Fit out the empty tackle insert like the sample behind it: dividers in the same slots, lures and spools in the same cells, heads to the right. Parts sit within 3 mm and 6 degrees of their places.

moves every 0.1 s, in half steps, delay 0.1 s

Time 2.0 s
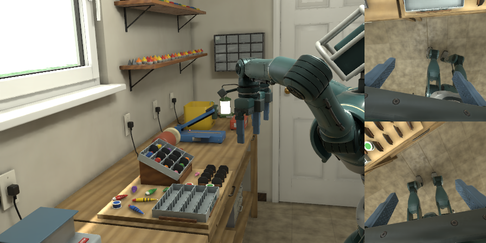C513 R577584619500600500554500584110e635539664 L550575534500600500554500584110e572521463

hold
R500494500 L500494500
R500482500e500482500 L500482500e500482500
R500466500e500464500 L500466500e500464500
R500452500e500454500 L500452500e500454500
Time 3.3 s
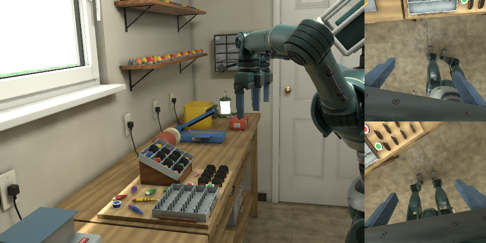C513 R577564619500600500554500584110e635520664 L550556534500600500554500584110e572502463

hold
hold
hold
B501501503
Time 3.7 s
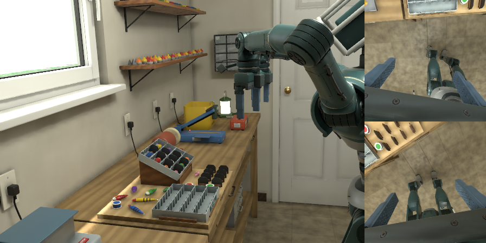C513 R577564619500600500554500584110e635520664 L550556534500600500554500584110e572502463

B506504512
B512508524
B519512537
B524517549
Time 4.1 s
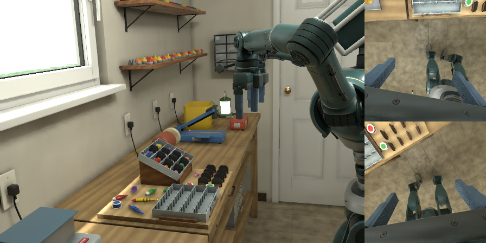C513 R564564612500600500547500588110e622520663 L545556525500600500547500588110e573502457

B529520558
B532523566
B535525572
B536527576
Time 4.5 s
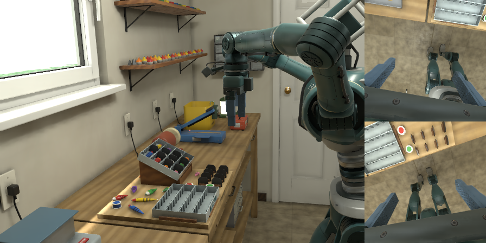C513 R539564595500600500531500595110e584520653 L536556505500600500531500595110e576502442

B537527576
B536527575
B535526573
B533524568
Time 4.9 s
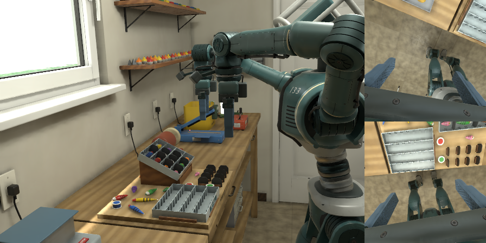C513 R512565565500600500508500600110e543520632 L529556477501600500508500600110e582502425

B529521559
B524517551
B519513540
B514509528
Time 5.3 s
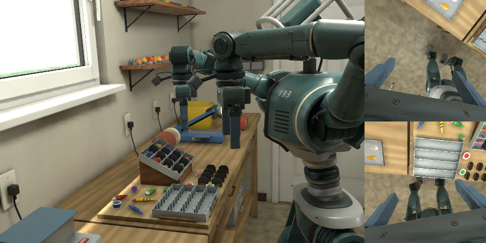C513 R498565542500600500493500600110e518520613 L529556458501600500493500600110e590502414

B507505514
hold
hold
hold
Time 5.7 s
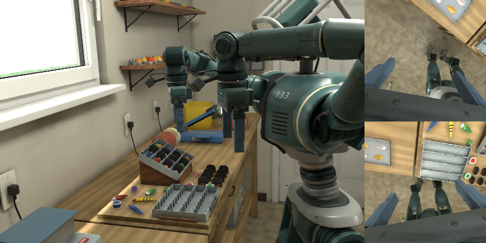C513 R497564538500600500490500600110e515520610 L529556455501600500490500600110e591502413

hold
hold
hold
hold
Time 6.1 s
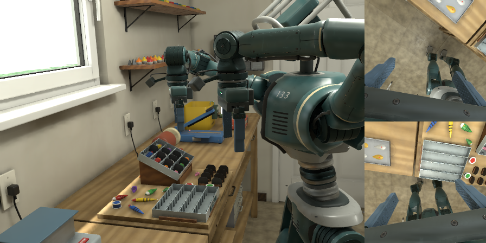C513 R497564538500600500490500600110e515520610 L529556455501600500490500600110e591502413

E498501
E482508
E452520
E419533
E394544
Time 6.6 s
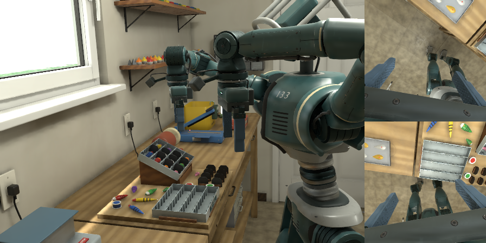C513 R497564538500600500490500600110e515520610 L529556455501600500490500600110e591502413

E386547
E396543
E424531
hold
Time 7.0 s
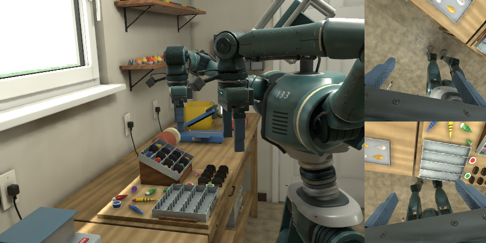C513 R497564538500600500490500600110e515520610 L529556455501600500490500600110e591502413

hold
hold
hold
hold
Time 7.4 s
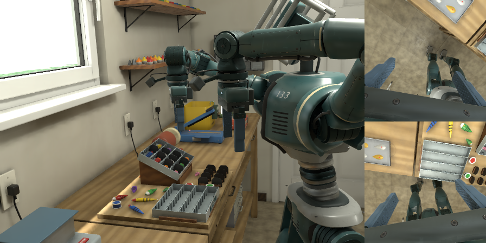C513 R497564538500600500490500600110e515520610 L529556455501600500490500600110e591502413

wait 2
R493502504500504500462
R484508509500510500500
R463518523500520500500
R441526538500532500500
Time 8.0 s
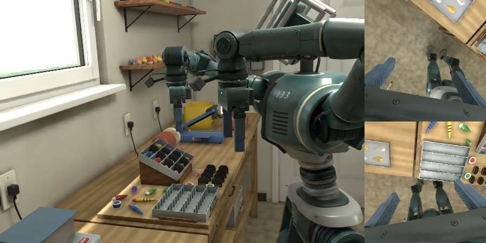C513 R494566539500600500495500600097e515521611 L529556455501600500490500600110e591502413

R427534550500542500500
R422538557500546500500
R420538566500548500500
R423536571500546500500
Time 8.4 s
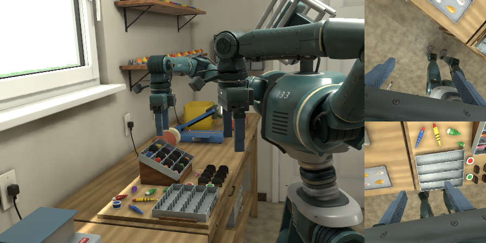C513 R476574552501600500531500595072e514526616 L529556455501600500490500600110e591502413

R427538578501546502500e505518525
R430538583501548502500e506516524
R433536586501548502500e505518520
R437538593500546500500e505522520
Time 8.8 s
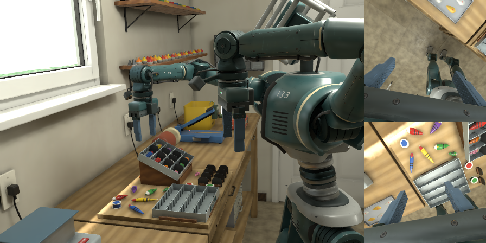C513 R463581568501600500558500581072e515531621 L529556455501600500490500600110e591502413

R440540598500546500500
R443538603501548502500
R449536606501546502500
R454536611501546502500
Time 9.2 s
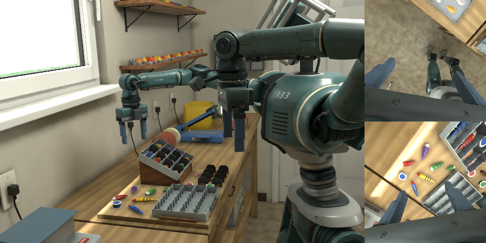C513 R450589589501600500583499556072e516536625 L529556455501600500490500600110e591502413

R462536604500542500500
R470532595500538500500
R480522566501526502500
R490510535501514502500
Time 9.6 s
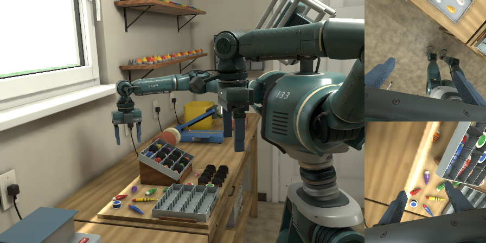C513 R443597611501600500596499528072e516541626 L529556455501600500490500600110e591502413

R496502514
hold
hold
R499500494
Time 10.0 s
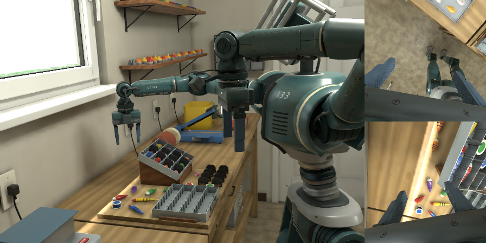C513 R442597614500600500597500525072e516541626 L529556455501600500490500600110e591502413

R498502488500496500500
R496514472500492500500
R494528460500488500500
R492544449500486500500
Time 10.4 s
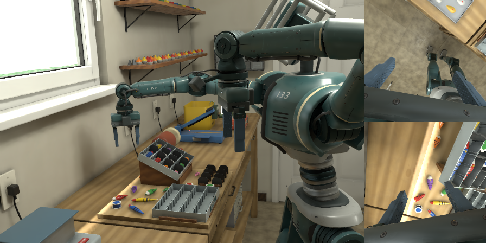C513 R441600608500600500595500530072e514542623 L529556455501600500490500600110e591502413

R491554448500486500500
R491560448500486500500
R491560448500486500500
R491560448500486500500
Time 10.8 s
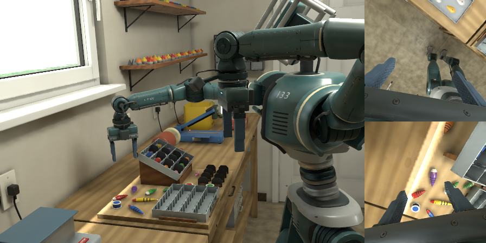C513 R439613597500600500592500540072e511548617 L529556455501600500490500600110e591502413

R491560448500484500500
R491560448498484501500
R492560449498486501500
R491558452500486500500
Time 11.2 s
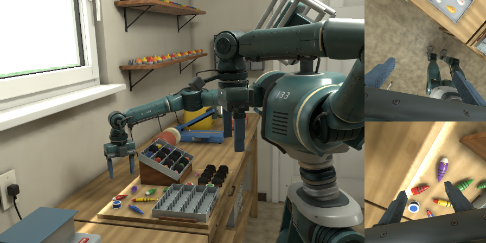C513 R437627585500600500586500551072e507556607 L529556455501600500490500600110e591502413

R492554454500488500500
R493540467501492502500
R497524483501494502500
R500510496
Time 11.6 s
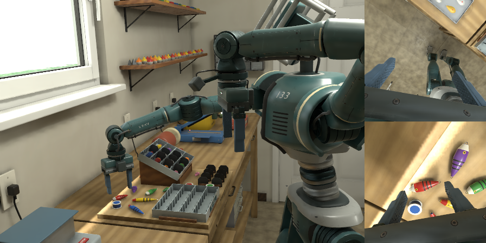C513 R436634579500600500583500556072e506562598 L529556455501600500490500600110e591502413

R500504500
hold
hold
R499508498499498498500
R500518500499496498500
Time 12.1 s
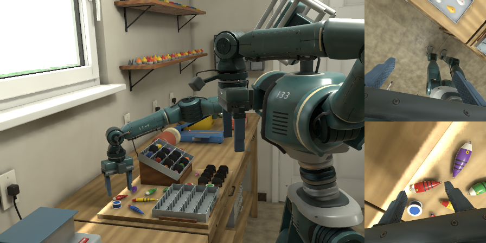C513 R436635579500600500582500557072e506562597 L529556455501600500490500600110e591502413

R500526500
R500528500
R499520498
R500510500
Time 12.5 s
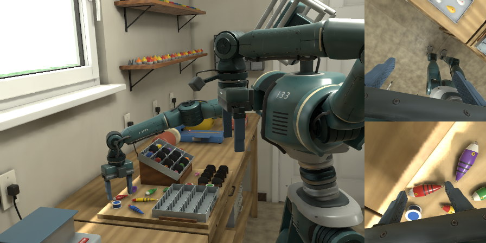C513 R436641578501600500581500558072e507566592 L529556455501600500490500600110e591502413

R500504500
R500502500500500500460
R500500500500500500460
R500500500500500500460
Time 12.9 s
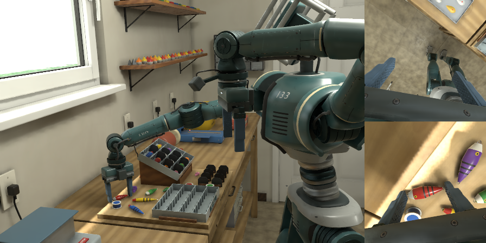C513 R436641578501600500581500558065e507566592 L529556455501600500490500600110e591502413

R500500500500500500460
R500498500500500500490
R500484500500500500490
R500468500500502500490
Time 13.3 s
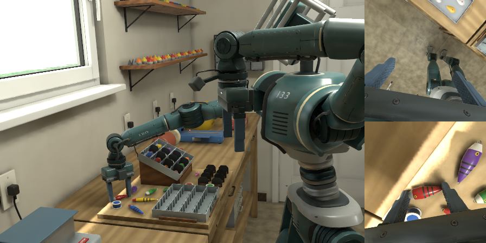C513 R436640578501600500581500558061e506566593 L529556455501600500490500600110e591502413

R509452495500512500500
R521448488500526500500
R537462479500548500500e506456561
R550486470500566500500e508466551
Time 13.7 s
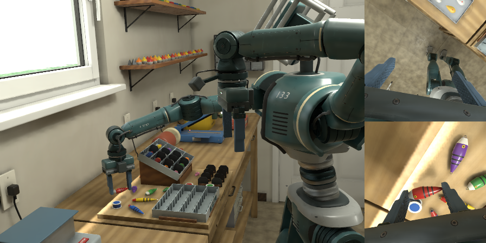C513 R439631577500600500589500546061e507557604 L529556455501600500490500600110e591502413

R558498465500574500500e507474542
R560500464500578500500e507476533
R558500465499578498500e506478524
R558500465499578498500e507486521
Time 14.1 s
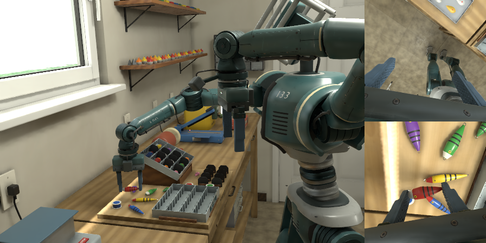C513 R453631568500600500599500485061e509552612 L529556455501600500490500600110e591502413

R558500465500578500500e505488518
R558500465500578500500e504488511
R560500464499580498500e504484507
R558500465499580498500e502484503
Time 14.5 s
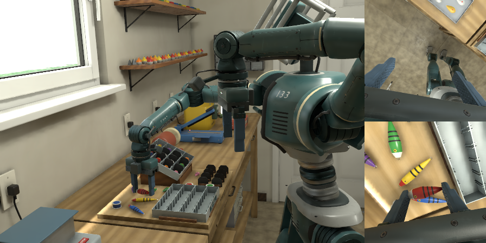C513 R464631562500600500579500439061e510549615 L529556455501600500490500600110e591502413

R558500465500580500500e501490502
R558498465502580499500e500488496
R560500464501578497500e498490492 Le500500500
R558498465500576500500
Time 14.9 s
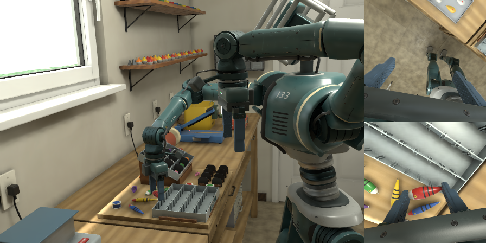C513 R479631553501600500525500403061e510546614 L529556455501600500490500600110e591502413

R557500466500576500500
R552504471500568500500
R536500478500548500500
R519500489499528498500
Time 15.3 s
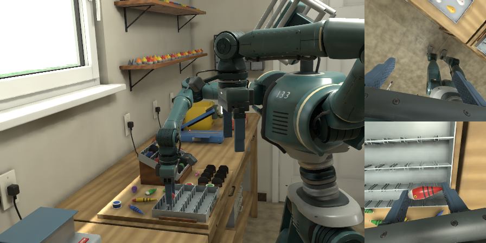C513 R489631547500600500481500402061e509545612 L529556455501600500490500600110e591502413

R507500496499512498500
hold
hold
hold
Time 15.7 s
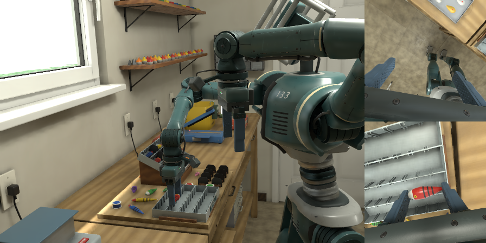C513 R490631546501600500473500404061e509545612 L529556455501600500490500600110e591502413

hold
R498504501501500502500
R498506501
R500508500
R500510500
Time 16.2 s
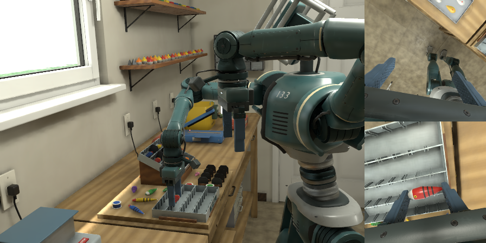C513 R490632547500600500473500404061e509546612 L529556455501600500490500600110e591502413

R500512500
R500512500
R500510500
R500510500
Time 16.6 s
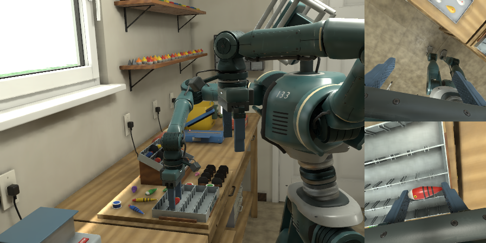C513 R490634547500600500473500404061e509547611 L529556455501600500490500600110e591502413

R500510500
R500510500
R500512500
R500512500
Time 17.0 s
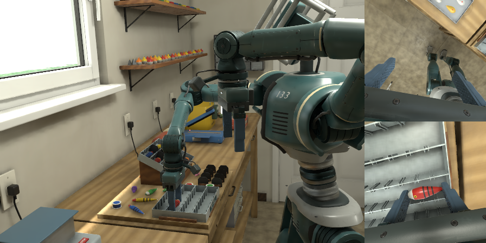C513 R490637547500600500473500404061e508549611 L529556455501600500490500600110e591502413

R500510500
R500510500
R500510500
R500510500
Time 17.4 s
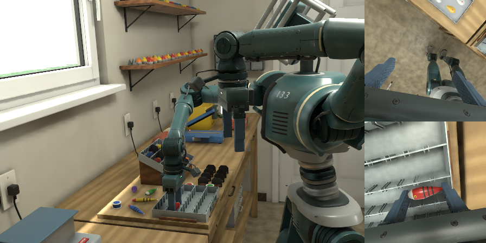C513 R490639547500600500473500404061e508550611 L529556455501600500490500600110e591502413

R500512500
R500510500
hold
hold
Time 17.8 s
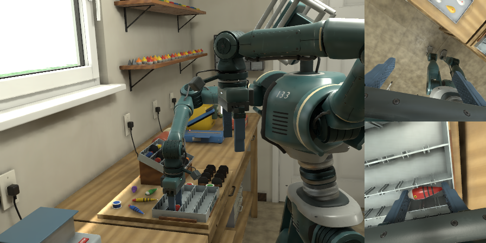C513 R490641547500600500473500404061e508551610 L529556455501600500490500600110e591502413

R500500500500500500510
R500500500500500500504
hold
hold
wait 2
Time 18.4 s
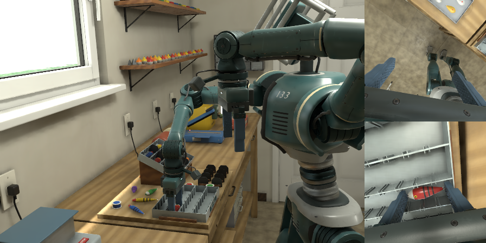C513 R490641547500600500473500404071e508551610 L529556455501600500490500600110e591502413

hold
hold
R500498500497500502500
R500492500490500503500
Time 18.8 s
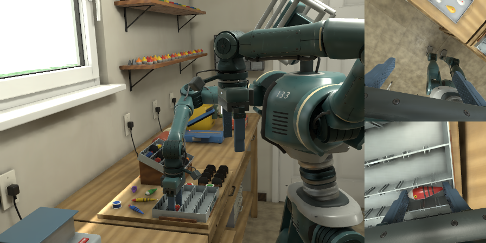C513 R490640546500600499473499404065e508551611 L529556455501600500490500600110e591502413

R500488500482500505500
R499488498474500507500
R499490498472500507500
R498492497474500507500e521502546
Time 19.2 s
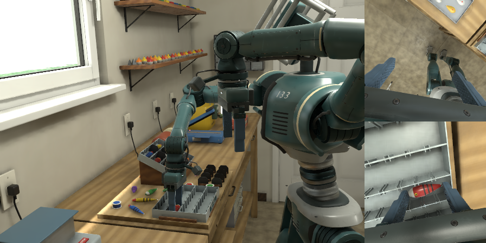C513 R490638546495598483474482405065e512551620 L529556455501600500490500600110e591502413

R498494497481500506500
hold
R502490499497500499500
R501478497
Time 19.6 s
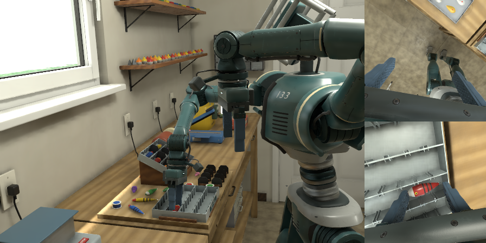C513 R490637546493596474474473407065e514551624 L529556455501600500490500600110e591502413

R500454500
R498430501
R502418512
R508418530502502499500e525452532
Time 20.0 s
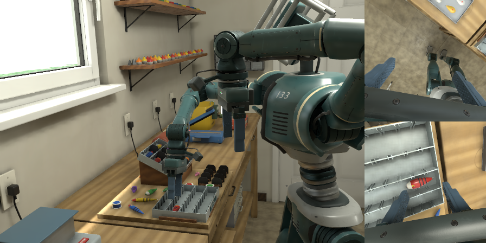C513 R490623547493596474474473407065e516545628 L529556455501600500490500600110e591502413

R515438560505504497483e538460547
R522466593509504495500
R528492615510506494500
R529500626511506496500
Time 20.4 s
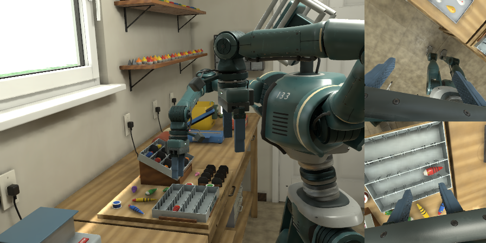C513 R494614564494598479470478407048e528540641 L529556455501600500490500600110e591502413

R528502628511506496500
R530502628511506496500
R529502626511506496500e594516557
R530502628513506495500e593518547
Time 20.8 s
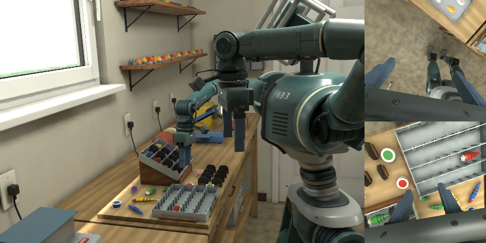C513 R501614591496599487466486407048e548544657 L529556455501600500490500600110e591502413

R529500626513506495500
R529500626513506495500
R529502626511506496500
R526502621512506498500
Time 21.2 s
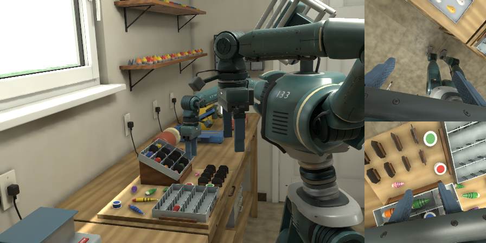C513 R508614621499600496461495408048e568550664 L529556455501600500490500600110e591502413

R522500597510504497500
R514500561508502498500
R505502529
hold
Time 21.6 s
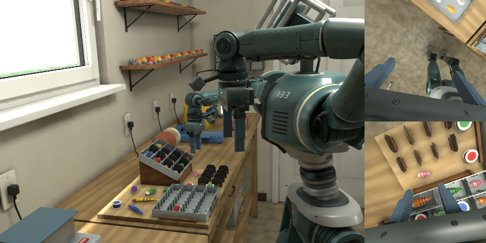C513 R510615632500600500460500408048e578553665 L529556455501600500490500600110e591502413

R499500503
hold
hold
R501502497
R502510495499500498500
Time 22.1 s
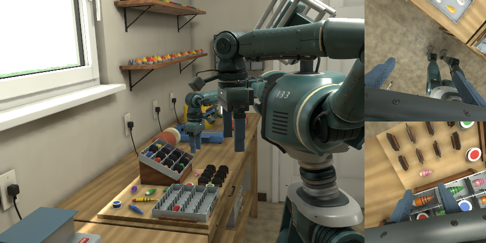C513 R510615632500600500460500408048e578553665 L529556455501600500490500600110e591502413

R500524496
R499536498
R500544500
R501548502
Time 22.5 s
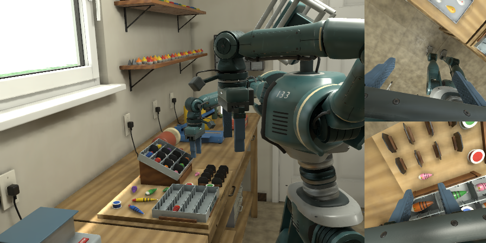C513 R510623632501600500460500408048e576553665 L529556455501600500490500600110e591502413

R501550502
R500550500
R500550500
R500548500
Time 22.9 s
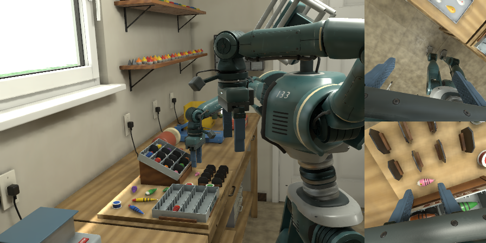C513 R511634632501600500460500409048e573552664 L529556455501600500490500600110e591502413

R500546500
R500540500
R500528500
R500514500
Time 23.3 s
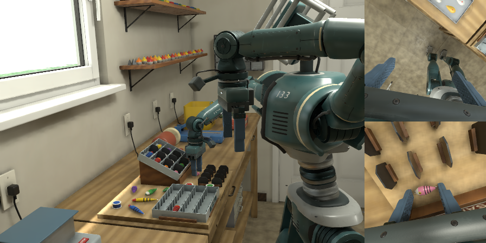C513 R511641632501600500460500409048e569552664 L529556455501600500490500600110e591502413

R500504500
R500502500500500500460
R500500500500500500460
R500500500500500500460
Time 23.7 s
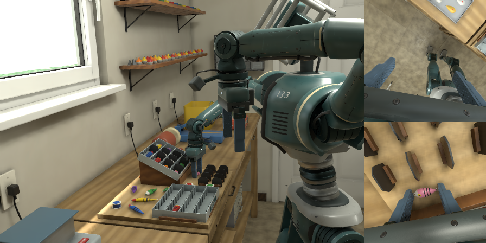C513 R511642632501600500460500409038e569552664 L529556455501600500490500600110e591502413

R500500500500500500462
R500498500
R500486500
R500468496
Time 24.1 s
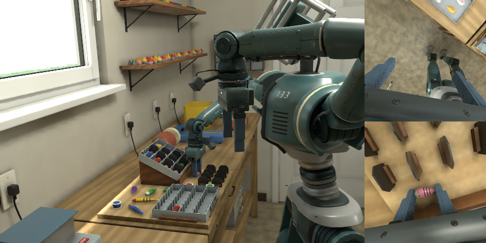C513 R511641632501600500460500409037e570552664 L529556455501600500490500600110e591502413

R500440479500498500500
R500422454
R501430417500496500500
R501450387500494500500
